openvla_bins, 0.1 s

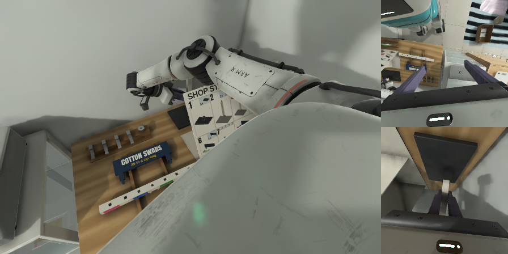R -7 -138 742, 72 6 69, -49 -67 56, 19. L -307 89 72, 0 65 76, -70 55 -46, 128. Base. Head -46 50. Camera 574, 0 -65 -76

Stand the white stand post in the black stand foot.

128 128 128 127 127 128 80 128 128 128 128 128 128 255 128 128 128 128 128
